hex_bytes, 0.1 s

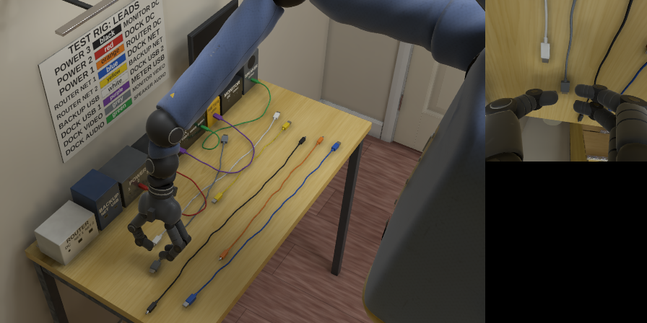R -211 1318 1043, -11 97 -24, 91 0 -41, 25, tips 0 -24 159, 15 23 160, -15 23 160. Base. Camera 1370, 0 69 72, 100 0 0

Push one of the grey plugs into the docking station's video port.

8087F885C80080A7EFD61800800800800800800800800800800801802
